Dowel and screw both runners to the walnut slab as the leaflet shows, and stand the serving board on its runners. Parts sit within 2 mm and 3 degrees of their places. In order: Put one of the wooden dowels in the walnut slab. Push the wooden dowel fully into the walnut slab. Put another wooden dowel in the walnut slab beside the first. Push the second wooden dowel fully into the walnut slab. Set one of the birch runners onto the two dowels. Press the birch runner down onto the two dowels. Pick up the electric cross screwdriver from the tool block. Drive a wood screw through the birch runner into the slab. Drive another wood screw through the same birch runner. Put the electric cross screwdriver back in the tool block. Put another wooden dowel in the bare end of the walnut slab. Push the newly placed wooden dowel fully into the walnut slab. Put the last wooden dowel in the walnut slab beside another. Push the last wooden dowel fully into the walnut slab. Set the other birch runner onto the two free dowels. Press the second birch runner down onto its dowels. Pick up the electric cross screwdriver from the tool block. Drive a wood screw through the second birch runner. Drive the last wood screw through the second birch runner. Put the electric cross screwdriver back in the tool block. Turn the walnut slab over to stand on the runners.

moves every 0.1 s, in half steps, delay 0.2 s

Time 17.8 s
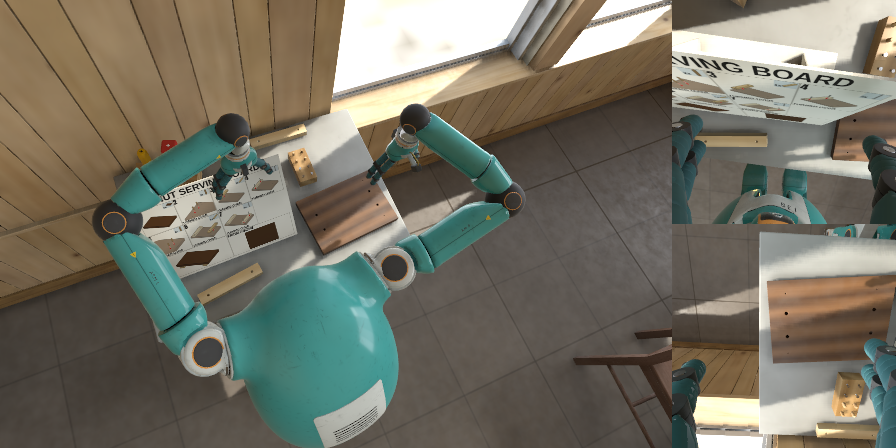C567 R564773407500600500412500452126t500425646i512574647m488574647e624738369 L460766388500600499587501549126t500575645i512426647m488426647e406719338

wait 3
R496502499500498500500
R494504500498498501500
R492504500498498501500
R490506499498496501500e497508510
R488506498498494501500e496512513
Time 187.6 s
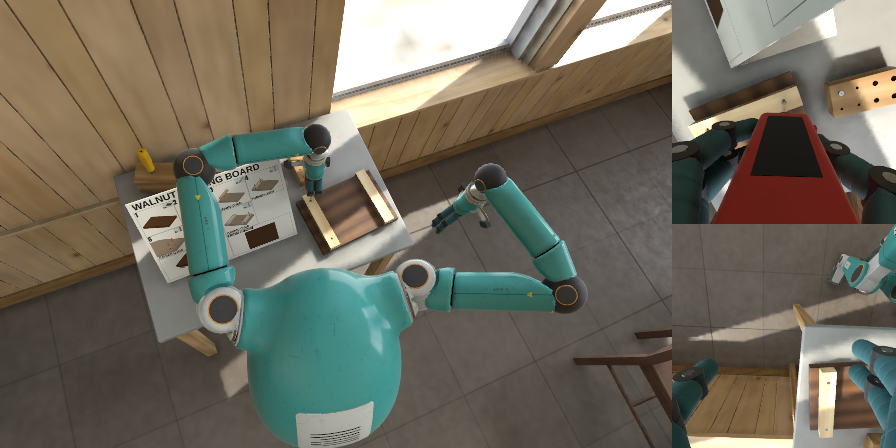C567 R608780374500600500412500452110t500436646i512563646m488563647e645731310 L507795405500600501491499600035t500527645i512474646m488474646e437733378

L500532500
hold
L498532500498502500500
L498532500
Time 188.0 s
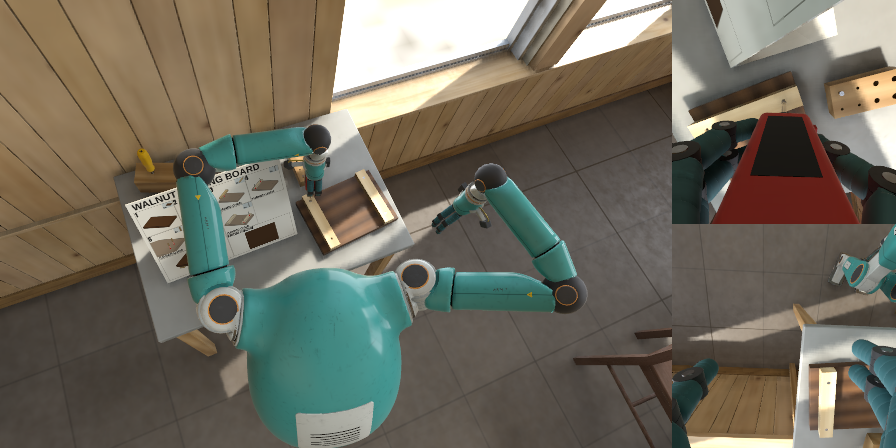C567 R608780374500600500412500452110t500436646i512563646m488563647e645731310 L507795405500600501491499600035t500527645i512474646m488474646e437733378

hold
L498532500
hold
L500532500
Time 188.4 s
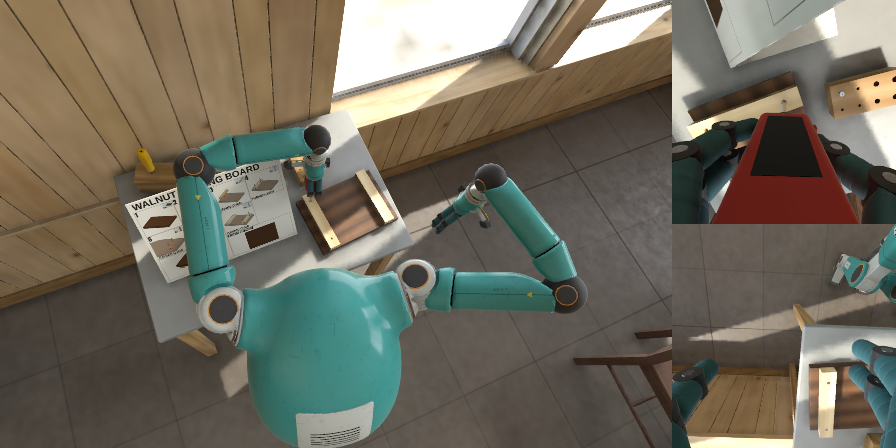C567 R608780374500600500412500452110t500436646i512563646m488563647e645731310 L507795405500600501490499600035t500527645i512474646m488474646e437733378

L500532500
L498532500
L498532500
L498532500
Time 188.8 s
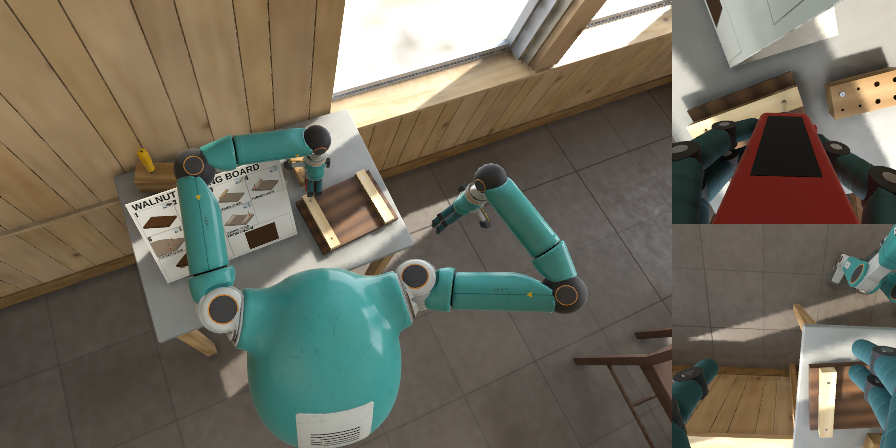C567 R608780374500600500412500452110t500436646i512563646m488563647e645731310 L507796405500600501490499600035t500527645i512474646m488474646e437733378

hold
L500532500
L500532500
L498532500
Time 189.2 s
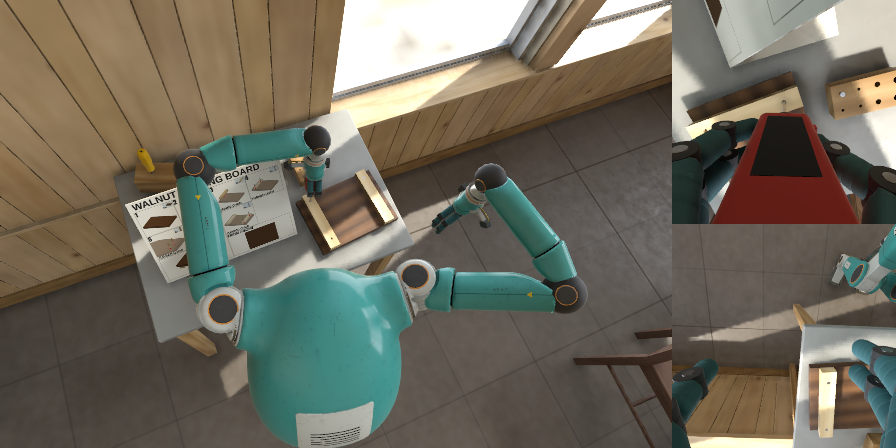C567 R608780374500600500412500452110t500436646i512563646m488563647e645731310 L507796405500600501490499600035t500527645i512474646m488474646e437734378

L498532500
L498532500
L498532500
L500532500
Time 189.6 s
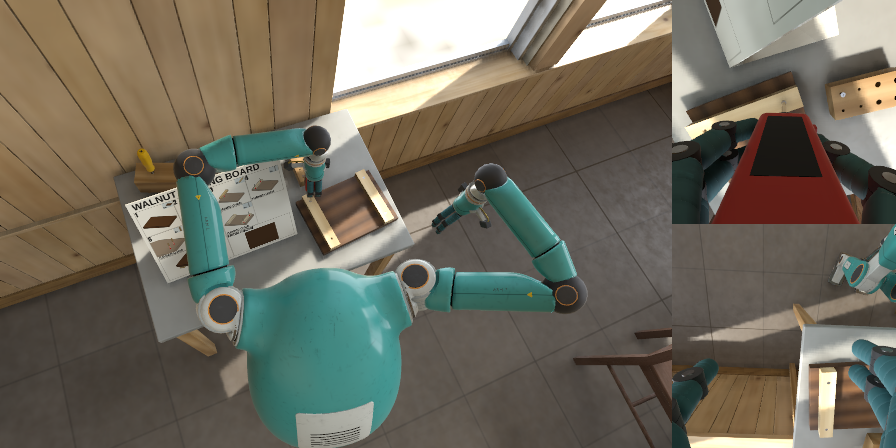C567 R608780374500600500412500452110t500436646i512563646m488563647e645731310 L507796405500600501490499600035t500527645i512474646m488474646e437734378

L500532500
L498532500
L498532500
L498532500
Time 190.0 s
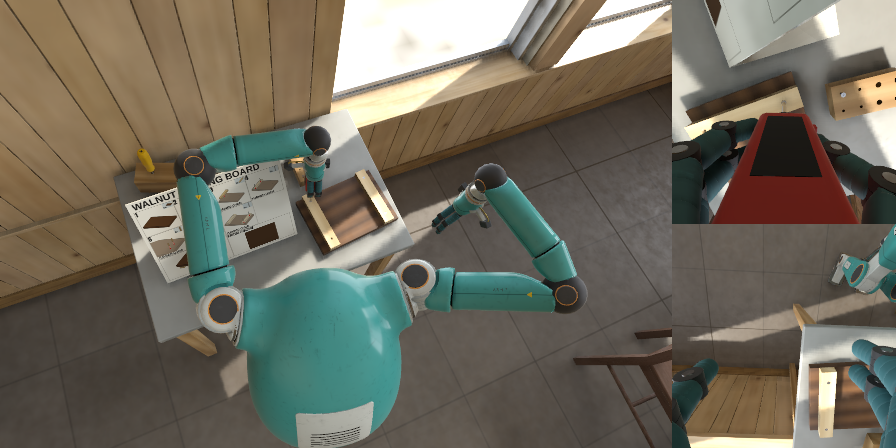C567 R608780374500600500412500452110t500436646i512563646m488563647e645731310 L507797405500600501490499599035t500527645i512474646m488474646e437734378

L498532500
L498532500
L500532500
hold
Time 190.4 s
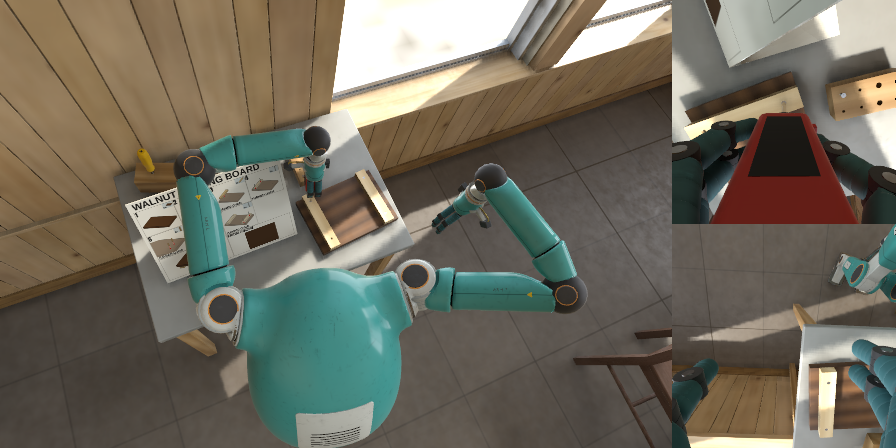C567 R608780374500600500412500452110t500436646i512563646m488563647e645731310 L507797405500600501489499599035t500526645i512473646m488475646e437734378

hold
L498512500
L498492500
L498468506
L497446512500508500500
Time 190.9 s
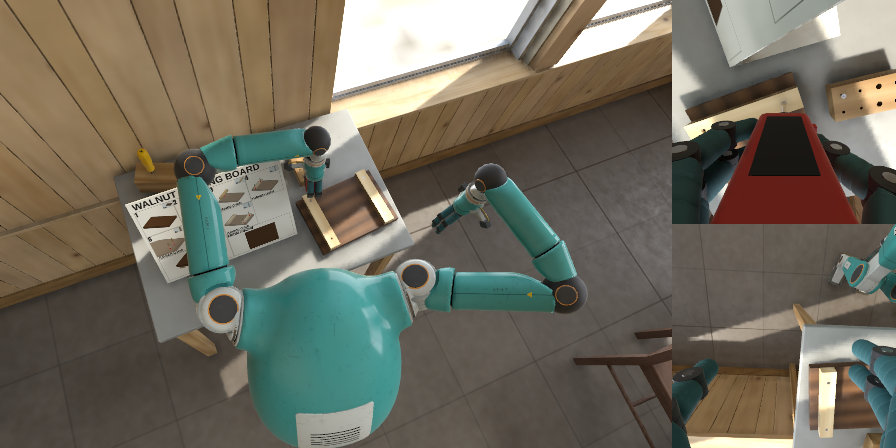C567 R608780374500600500412500452110t500436646i512563646m488563647e645731310 L507797405500600501489499599035t500527645i512474646m488475646e437734378

L492452525500520500500
L490474535500530500500
L487488545500534500500
L485494551500534500500
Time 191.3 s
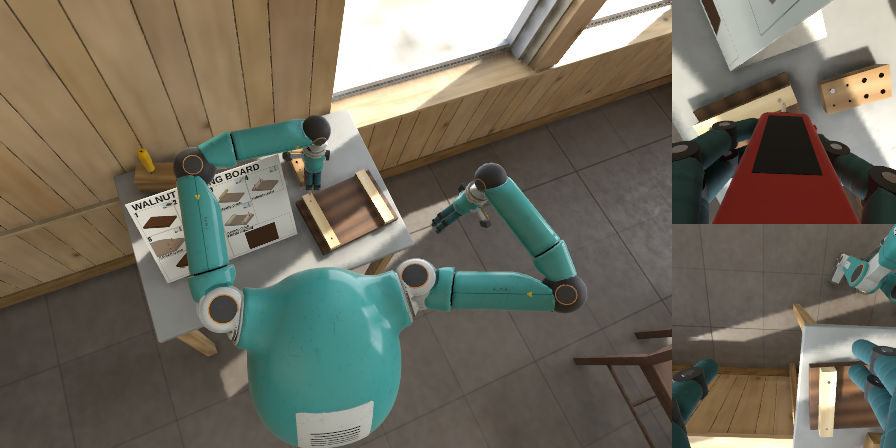C567 R608780374500600500412500452110t500436646i512563646m488563647e645731310 L506788408499600500497500600035t500527645i512474646m488474646e438731378

L485496551500534500500
L485498549500534500500
L487500545502534500500
L489504539502530500500
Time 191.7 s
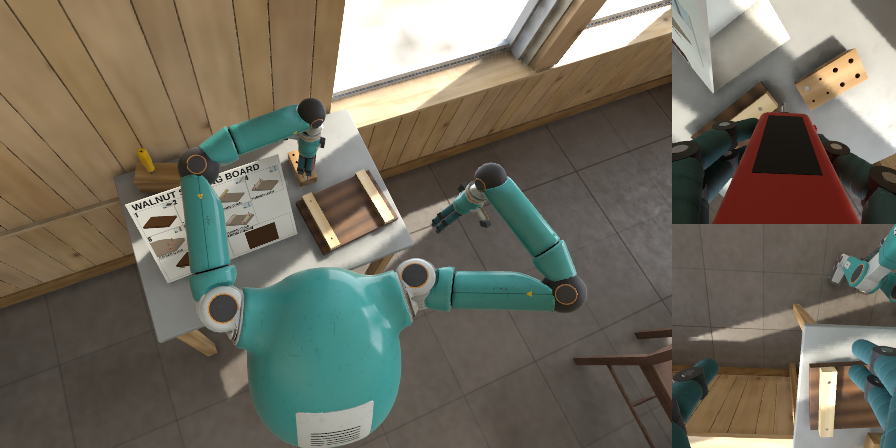C567 R608780374500600500412500452110t500436646i512563646m488563647e645731310 L503787417500600499520501598035t500527645i512474646m488474646e440734379

L494516524500518500500
L497528512
L500520504
hold
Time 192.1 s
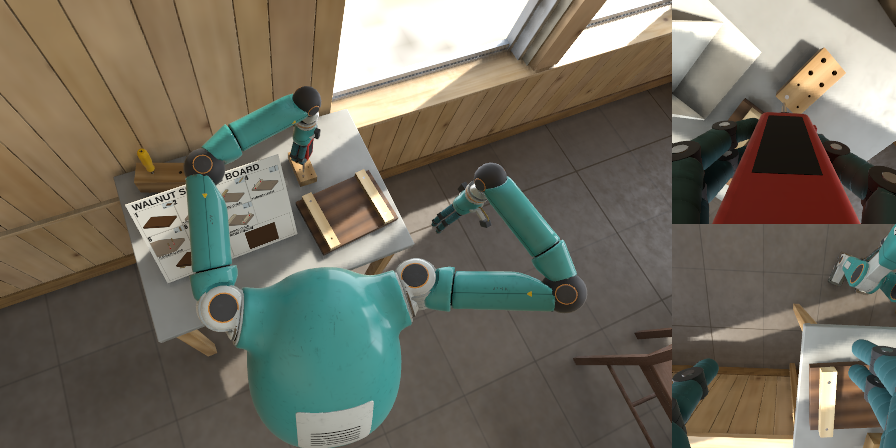C567 R608780374500600500412500452110t500436646i512563646m488563647e645731310 L500789426500600499543501590035t500527645i512474646m488474646e442737380

L500498500
hold
L500502500502498500500
L500512500
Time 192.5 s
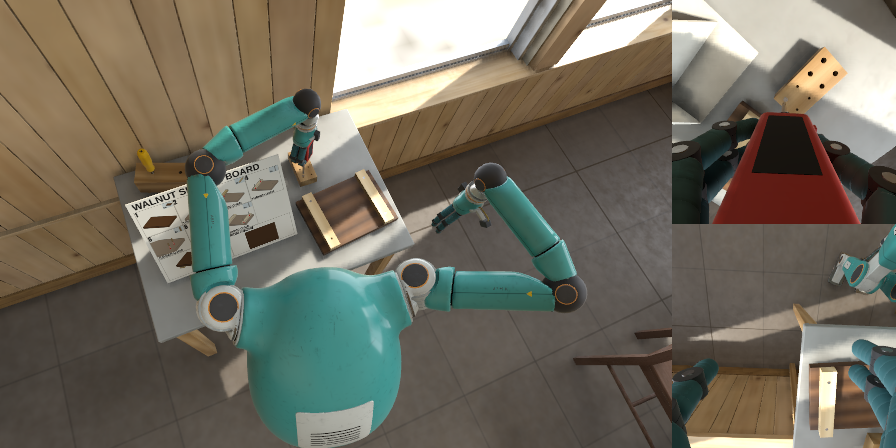C567 R608780374500600500412500452110t500436646i512563646m488563647e645731310 L500791427500600499543501590035t500527645i512474646m488474646e442738381

L500522500502500500500
L500522500
L500514500
L500508500
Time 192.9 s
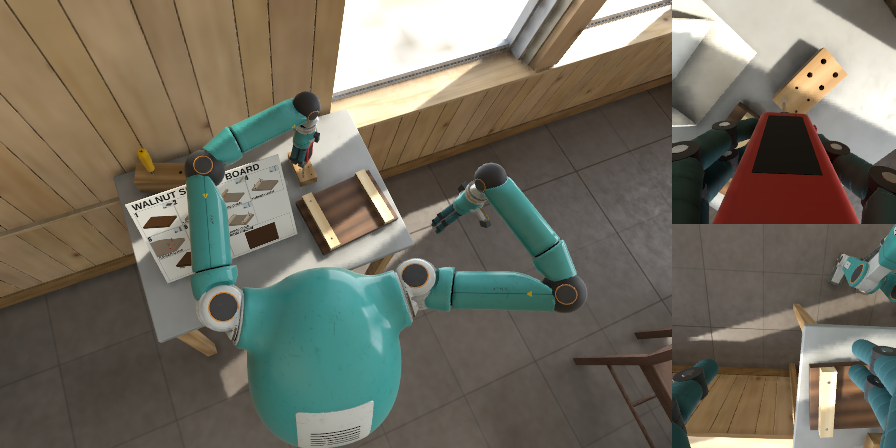C567 R608780374500600500412500452110t500436646i512563646m488563647e645731310 L500793427500600500542500591035t500527645i512474646m488474646e441740381

L500508500
L500512500
L500514500
hold
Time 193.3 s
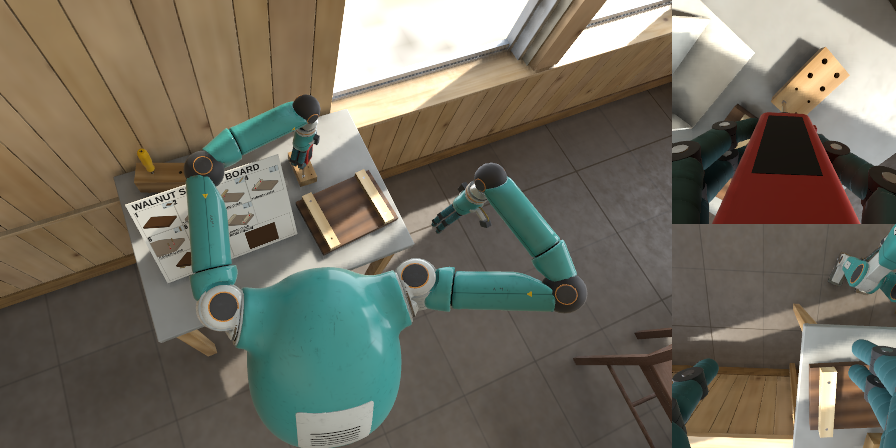C567 R608780374500600500412500452110t500436646i512563646m488563647e645731310 L500796427500600501542499591035t500527645i512474646m488474646e441741381

L498514500
hold
hold
hold
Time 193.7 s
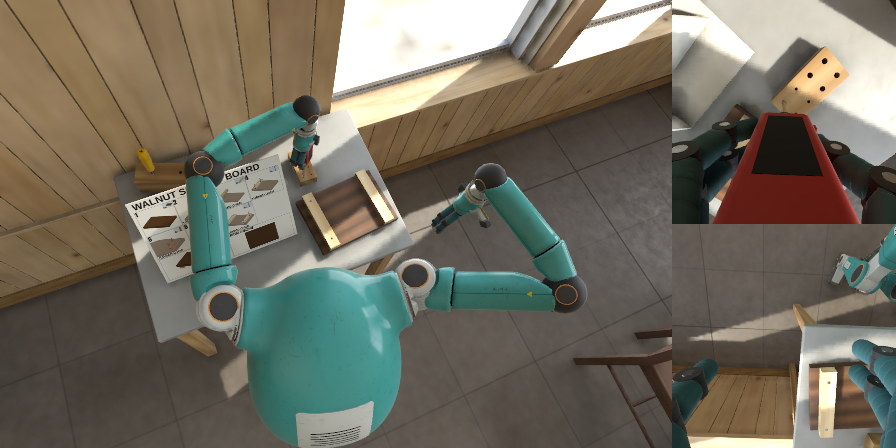C567 R608780374500600500412500452110t500436646i512563646m488563647e645731310 L500797427500600501542499591035t500527645i512474646m488474646e441741381

hold
L500498500
L500486500
L500476500
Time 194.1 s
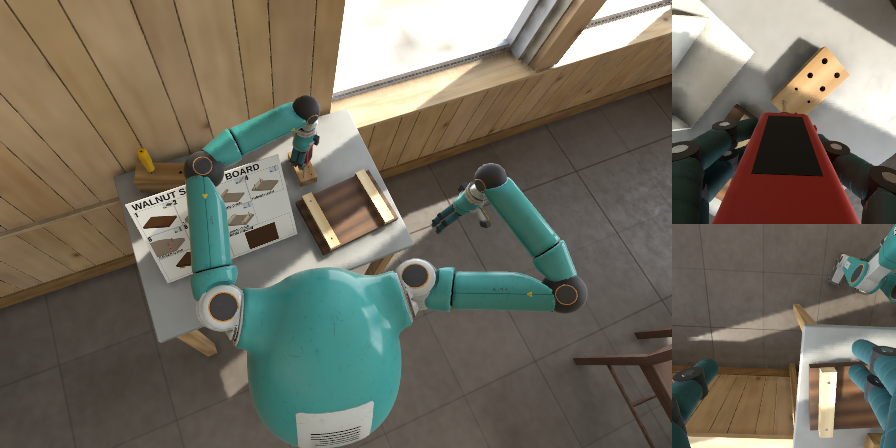C567 R608780374500600500412500452110t500436646i512563646m488563647e645731310 L500797427500600501542499591035t500527645i512474646m488474646e441741381

L500472498
L500480498
hold
hold
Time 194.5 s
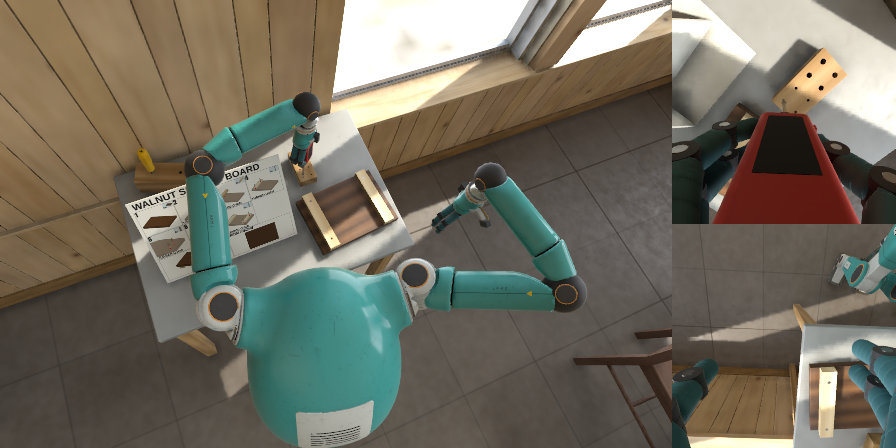C567 R608780374500600500412500452110t500436646i512563646m488563647e645731310 L500793427500600501543500591035t500527645i512474646m488474646e441739381

hold
L500482500
L500464500
L502456498
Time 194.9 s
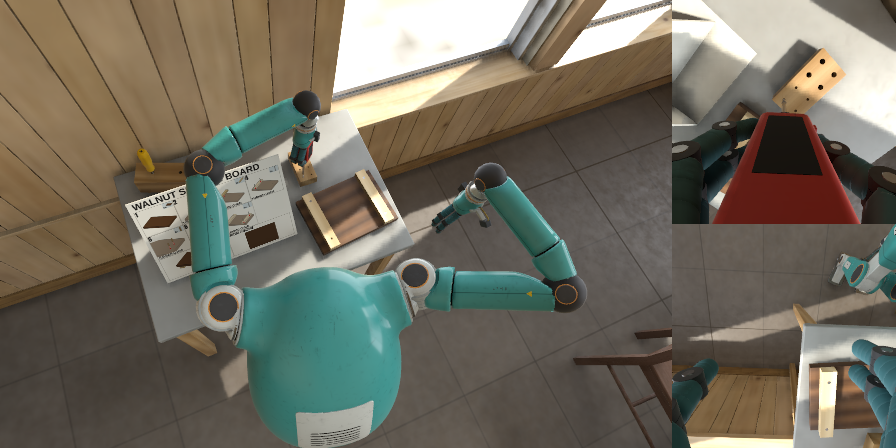C567 R608780374500600500412500452110t500436646i512563646m488563647e645731310 L500792427500600500542500591035t500527645i512474646m488474646e441739381

L503456492
L509460477e499472490
L515468461e495474490
L526480438e491478491
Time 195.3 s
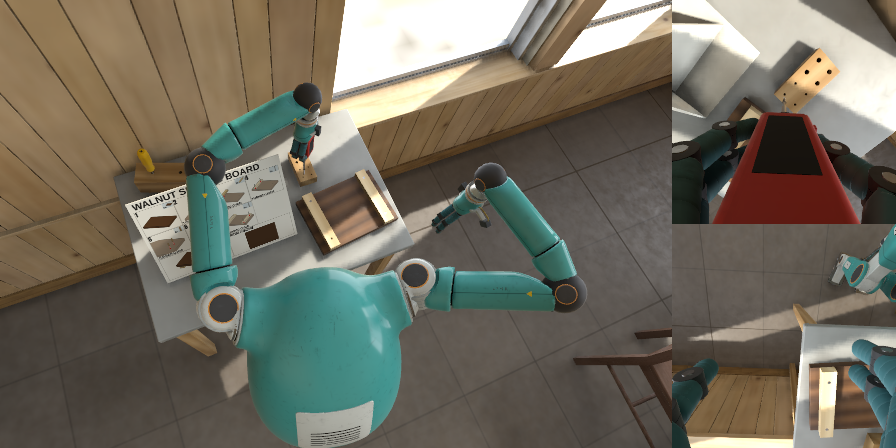C567 R608780374500600500412500452110t500436646i512563646m488563647e645731310 L501783426500600501542500591035t500527645i512474646m488474646e443735380

L535490422
L538494413
L540496409
L538496409
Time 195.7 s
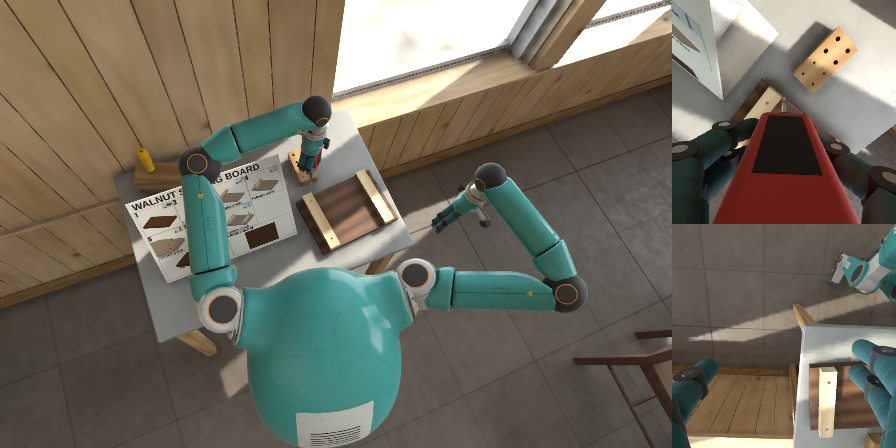C567 R608780374500600500412500452110t500436646i512563646m488563647e645731310 L507779412500600501542499591035t500527645i512474646m488474646e441730378

L538496409
L540496411
L540496411
L535500416498500500500e528476492
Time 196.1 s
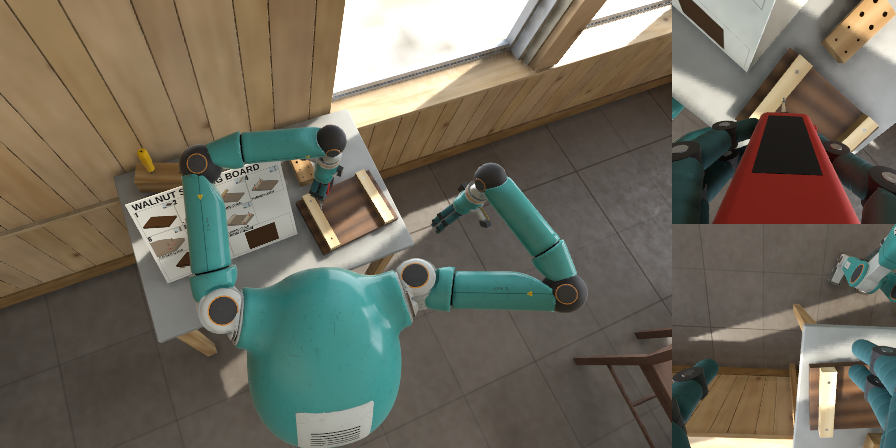C567 R608780374500600500412500452110t500436646i512563646m488563647e645731310 L516779392500600501542499591035t500527645i512474646m488474646e442726376

L531506428
L519518455
L509526481
L502518496
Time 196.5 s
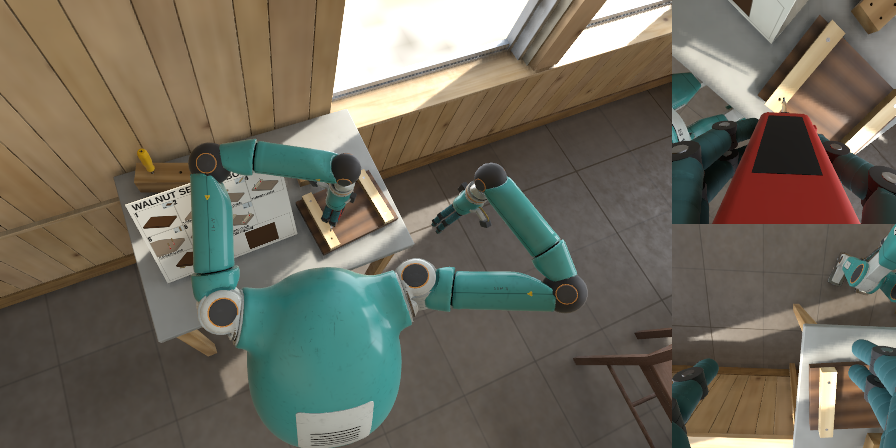C567 R608780374500600500412500452110t500436646i512563646m488563647e645731310 L523780375500600501542499591035t500527645i512474646m488474646e448722375

hold
hold
L500510498498500500500
L500524498
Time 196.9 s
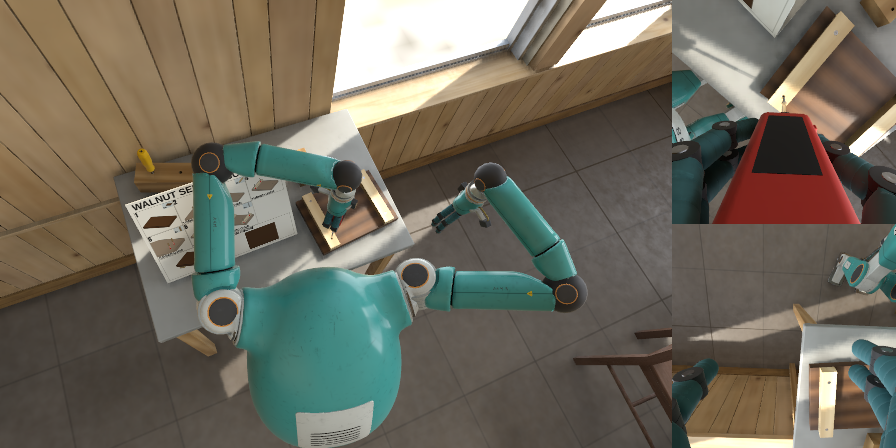C567 R608780374500600500412500452110t500436646i512563646m488563647e645731310 L524783373500600501542499591035t500527645i512474646m488474646e449723376

L500526500
L500520500
L502522500
L500528500
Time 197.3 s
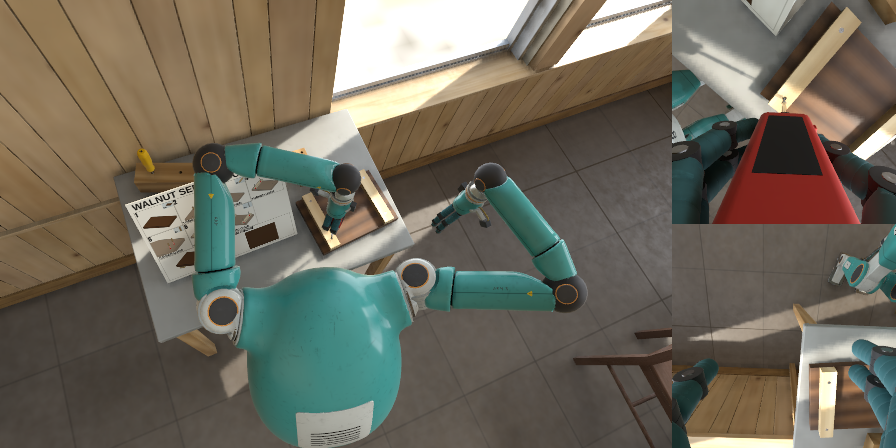C567 R608780374500600500412500452110t500436646i512563646m488563647e645731310 L524788373500600500542500591035t500527645i512474646m488474646e450725377

L500526500
L500518500
L500510498m500527490
hold
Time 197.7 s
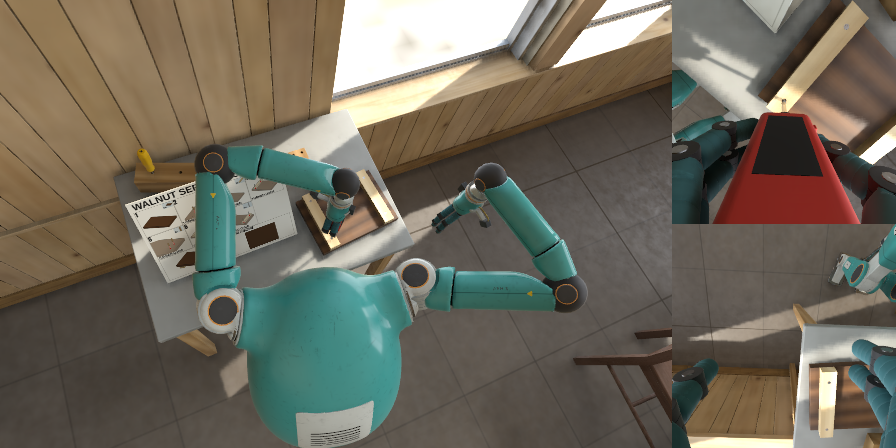C567 R608780374500600500412500452110t500436646i512563646m488563647e645731310 L524793373500600500542500591035t500527645i512474646m488474646e450728378

hold
hold
hold
hold
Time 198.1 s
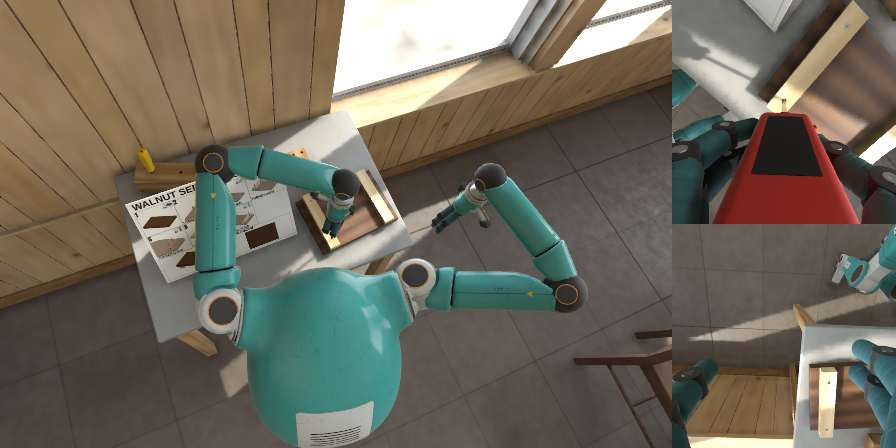C567 R608780374500600500412500452110t500436646i512563646m488563647e645731310 L524793373500600500542500591035t500527645i512474646m488474646e450728378

L500510500
L500516500
L498520500
L498524500m500526491
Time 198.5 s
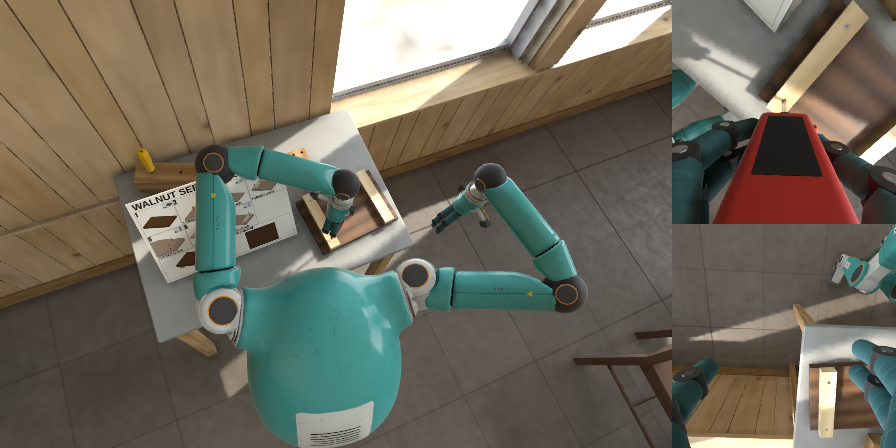C567 R608780374500600500412500452110t500436646i512563646m488563647e645731310 L524793373500600500542500591035t500527645i512474646m488474646e450728378

L498526500
L498526500
L498526500
L498526500
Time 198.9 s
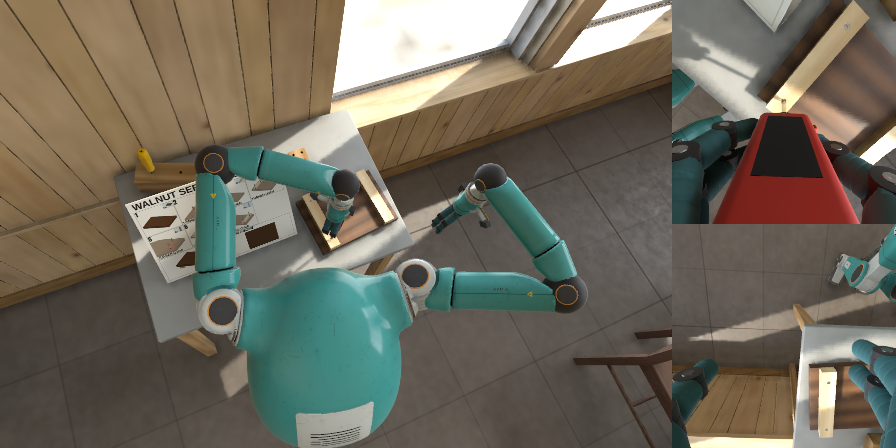C567 R608780374500600500412500452110t500436646i512563646m488563647e645731310 L524794373500600501542499591035t500526645i512474646m488474646e450728378

L498528500
hold
hold
hold
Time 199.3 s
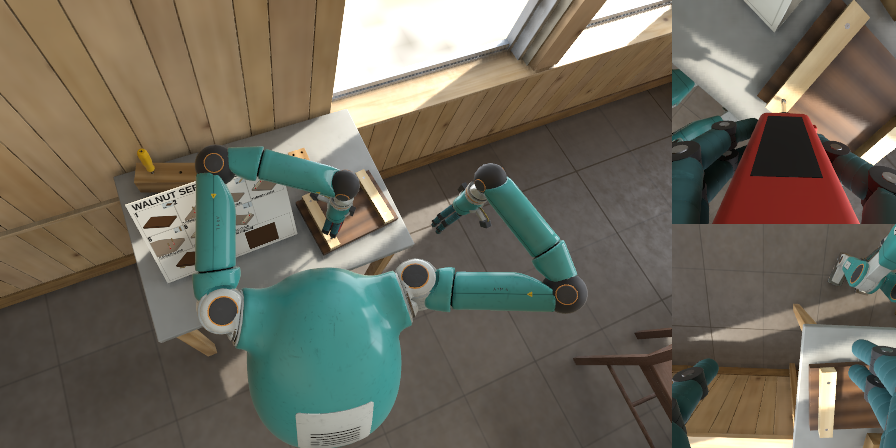C567 R608780374500600500412500452110t500436646i512563646m488563647e645731310 L524794373500600501542499591035t500526645i512474646m488474646e450729378

L498526500
L498528500
hold
hold
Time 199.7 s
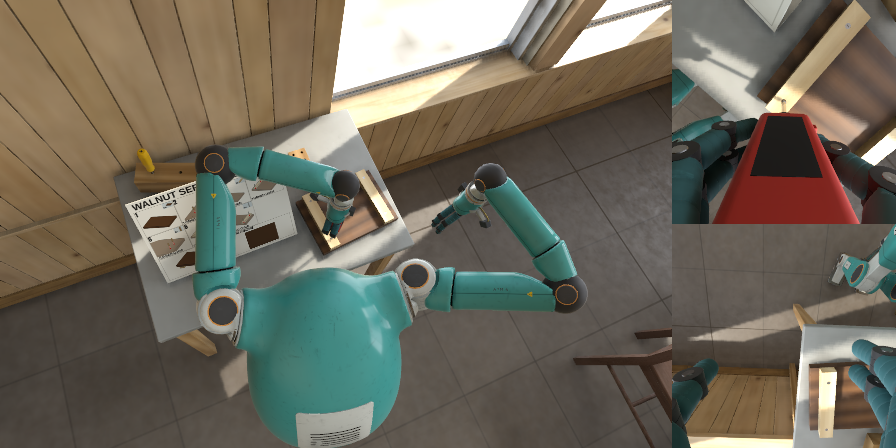C567 R608780374500600500412500452110t500436646i512563646m488563647e645731310 L524794373500600501542500591035t500526645i512474646m488474646e450729379

L498528500
hold
hold
L498528500
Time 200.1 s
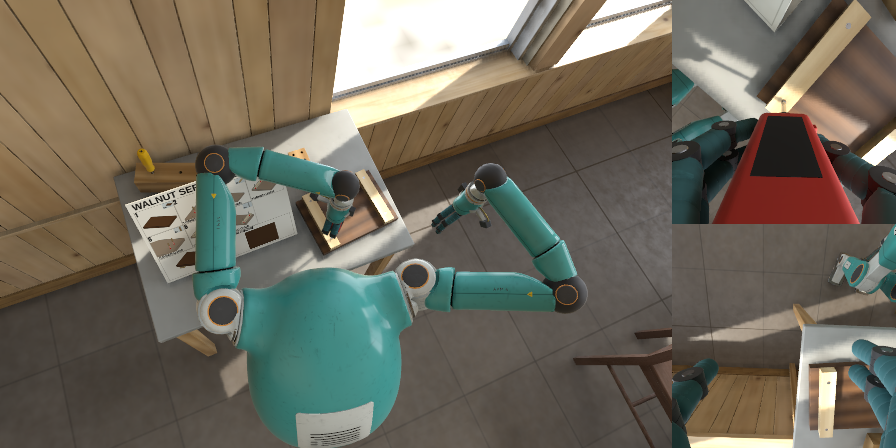C567 R608780374500600500412500452110t500436646i512563646m488563647e645731310 L524795373500600501542500591035t500526645i512474646m488474646e450729379

hold
hold
L498528500
hold
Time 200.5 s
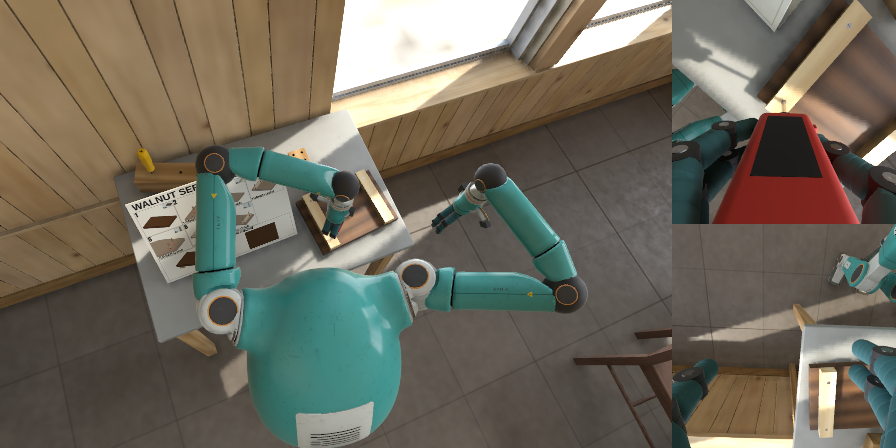C567 R608780374500600500412500452110t500436646i512563646m488563647e645731310 L524795373500600501541500591035t500526645i512474646m488474646e450729379

hold
L498528500
hold
L498528500
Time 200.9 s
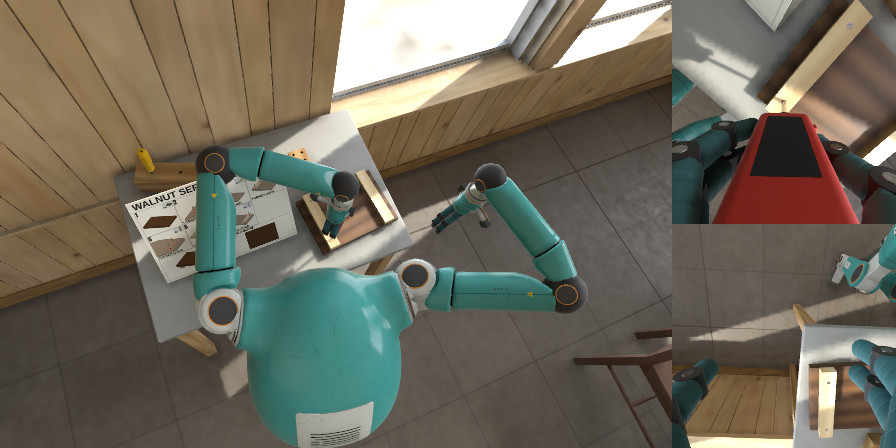C567 R608780374500600500412500452110t500436646i512563646m488563647e645731310 L524796373500600501541500591035t500526645i512474646m488474646e450729379

hold
L498528500
hold
L498528500
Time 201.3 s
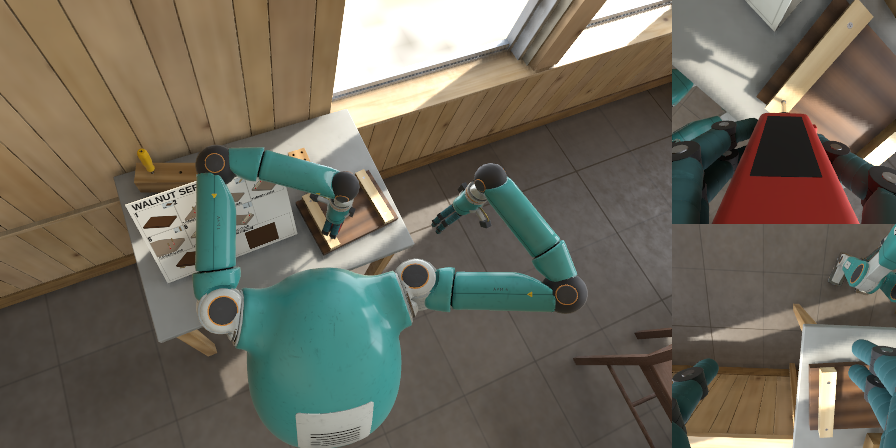C567 R608780374500600500412500452110t500436646i512563646m488563647e645731310 L524796373500600501541500591035t500526645i512474646m488474646e450730379

hold
L498528500
L498528500
L498528500
